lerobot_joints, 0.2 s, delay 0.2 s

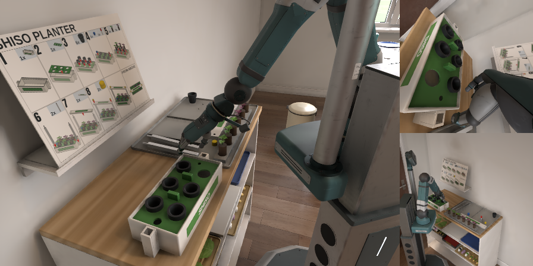R joints -76 14 135 -13 -38, 182 456 977, 41 13 -90, -27 96 1, 40, tips 15 9 124, 15 84 125, 6 43 74. Torso joints 649. Base. Camera -497 587 1438, 84 -20 -51, -25 -97 -4
{"j1.pos": -76.0, "j2.pos": 13.7, "j3.pos": 134.8, "j4.pos": -13.1, "j5.pos": -38.0, "grip.pos": 41, "thumb_x.pos": 14.6, "thumb_y.pos": 9.0, "thumb_z.pos": 124.1, "index_x.pos": 14.9, "index_y.pos": 84.0, "index_z.pos": 125.1, "middle_x.pos": 6.3, "middle_y.pos": 43.3, "middle_z.pos": 74.1, "t1.pos": 648.7, "forward.pos": 0.0, "left.pos": 0.0, "turn_left.pos": 0.0}

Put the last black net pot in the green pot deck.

{"j1.pos": -63.2, "j2.pos": 16.0, "j3.pos": 131.5, "j4.pos": -11.1, "j5.pos": -34.9, "grip.pos": 42, "thumb_x.pos": 14.8, "thumb_y.pos": 8.7, "thumb_z.pos": 124.1, "index_x.pos": 14.9, "index_y.pos": 84.2, "index_z.pos": 125.1, "middle_x.pos": 6.3, "middle_y.pos": 43.4, "middle_z.pos": 73.5, "t1.pos": 648.7, "forward.pos": -0.1, "left.pos": 0.0, "turn_left.pos": 0.0}
